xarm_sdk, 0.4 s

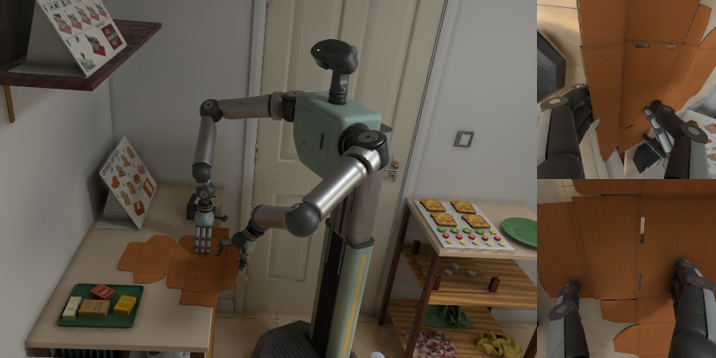R 448 -240 866, 2 0 -100, 43 90 1, 126, tips 0 -78 144, 23 75 146, 0 74 146, -23 74 147. L 421 -44 900, 36 -37 -86, 76 -41 50, 72, tips 0 45 145, 23 -44 147, 0 -45 147, -23 -47 147. Base. Camera 1047 1286 1972, -45 -78 -44, -88 46 8
right.set_servo_cartesian([448.1, -240.1, 866.4, 179.3, 0.9, 154.6])
right.set_gripper_position(850)
right.move_thumb(0.0, -78.1, 143.7)
right.move_index(23.0, 75.2, 146.3)
right.move_middle(0.0, 74.1, 146.5)
right.move_ring(-23.0, 73.8, 146.7)
left.set_servo_cartesian([421.1, -43.6, 899.9, 149.9, 7.6, 57.1])
left.set_gripper_position(485)
left.move_thumb(0.0, 44.7, 144.8)
left.move_index(23.0, -44.2, 146.7)
left.move_middle(0.0, -45.0, 146.8)
left.move_ring(-23.0, -46.9, 146.8)
base.move(0.0, 0.0, 0.0)

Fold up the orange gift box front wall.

right.set_servo_cartesian([442.2, -240.3, 855.7, 179.7, 0.2, 154.8])
right.set_gripper_position(805)
right.move_thumb(0.0, -73.4, 146.2)
right.move_index(23.0, 72.6, 147.2)
right.move_middle(0.0, 72.5, 147.5)
right.move_ring(-23.0, 71.7, 147.7)
left.set_servo_cartesian([456.6, -62.9, 929.5, 154.1, 7.9, 58.0])
left.set_gripper_position(210)
left.move_thumb(0.0, 26.9, 141.5)
left.move_index(23.0, -32.5, 145.7)
left.move_middle(0.0, -32.5, 145.7)
left.move_ring(-23.0, -32.5, 145.6)
base.move(0.2, 0.1, 0.0)
